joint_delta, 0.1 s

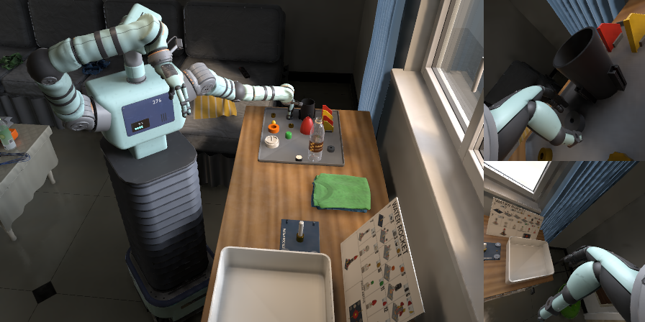R joints 148 49 -90 90 -103 104 -142, 404 -10 644, 0 0 -100, 100 0 0, 81, tips 13 -10 103, 18 89 104, 3 90 105. L joints -24 44 58 44 32 -65 83, -112 818 35, 0 0 -100, 66 -75 0, 48, tips 12 -9 104, 18 -69 105, 3 -69 105. Torso joints 296. Base. Camera 1327 -385 1242, -66 41 -63, 54 84 -2

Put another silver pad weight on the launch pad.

L515510488457487535491500t500500500i500500500m500499500
